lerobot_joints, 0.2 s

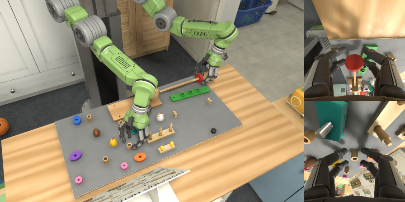R joints -20 29 37 15 7 -93 22, 641 -88 47, 18 -31 -93, 87 50 0, 33, tips 18 -24 147, 18 24 147, -18 24 146, -18 -24 146. L joints 36 4 31 67 75 -144 -156, 448 379 52, 3 -33 -94, 100 -3 4, 36, tips 18 26 147, 18 -26 146, -18 -30 147, -18 30 147. Torso joints 762. Base. Camera 1131 -249 869, -59 30 -75, 43 90 2
{"right_j1.pos": -20.0, "right_j2.pos": 29.4, "right_j3.pos": 36.9, "right_j4.pos": 14.8, "right_j5.pos": 6.7, "right_j6.pos": -93.3, "right_j7.pos": 22.1, "right_grip.pos": 26, "right_thumb_x.pos": 18.4, "right_thumb_y.pos": -24.2, "right_thumb_z.pos": 146.7, "right_index_x.pos": 18.4, "right_index_y.pos": 24.3, "right_index_z.pos": 146.6, "right_middle_x.pos": -18.4, "right_middle_y.pos": 23.8, "right_middle_z.pos": 146.3, "right_ring_x.pos": -18.4, "right_ring_y.pos": -23.8, "right_ring_z.pos": 146.3, "left_j1.pos": 36.2, "left_j2.pos": 4.0, "left_j3.pos": 31.3, "left_j4.pos": 66.6, "left_j5.pos": 74.8, "left_j6.pos": -144.3, "left_j7.pos": -156.1, "left_grip.pos": 29, "left_thumb_x.pos": 18.4, "left_thumb_y.pos": 26.1, "left_thumb_z.pos": 146.6, "left_index_x.pos": 18.4, "left_index_y.pos": -26.1, "left_index_z.pos": 146.4, "left_middle_x.pos": -18.4, "left_middle_y.pos": -30.3, "left_middle_z.pos": 147.0, "left_ring_x.pos": -18.4, "left_ring_y.pos": 30.5, "left_ring_z.pos": 147.0, "t1.pos": 761.6, "forward.pos": 0.0, "left.pos": 0.0, "turn_left.pos": 0.0}

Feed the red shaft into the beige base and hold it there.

{"right_j1.pos": -20.0, "right_j2.pos": 29.3, "right_j3.pos": 37.0, "right_j4.pos": 14.8, "right_j5.pos": 6.7, "right_j6.pos": -93.4, "right_j7.pos": 22.1, "right_grip.pos": 26, "right_thumb_x.pos": 18.4, "right_thumb_y.pos": -24.4, "right_thumb_z.pos": 145.9, "right_index_x.pos": 18.4, "right_index_y.pos": 25.0, "right_index_z.pos": 146.1, "right_middle_x.pos": -18.4, "right_middle_y.pos": 24.1, "right_middle_z.pos": 146.4, "right_ring_x.pos": -18.4, "right_ring_y.pos": -24.1, "right_ring_z.pos": 146.4, "left_j1.pos": 36.2, "left_j2.pos": 3.9, "left_j3.pos": 31.4, "left_j4.pos": 66.6, "left_j5.pos": 74.8, "left_j6.pos": -144.4, "left_j7.pos": -156.0, "left_grip.pos": 29, "left_thumb_x.pos": 18.4, "left_thumb_y.pos": 26.3, "left_thumb_z.pos": 146.7, "left_index_x.pos": 18.4, "left_index_y.pos": -26.4, "left_index_z.pos": 146.8, "left_middle_x.pos": -18.4, "left_middle_y.pos": 9.6, "left_middle_z.pos": 130.0, "left_ring_x.pos": -18.4, "left_ring_y.pos": -9.6, "left_ring_z.pos": 130.1, "t1.pos": 761.6, "forward.pos": 0.0, "left.pos": 0.1, "turn_left.pos": 0.0}
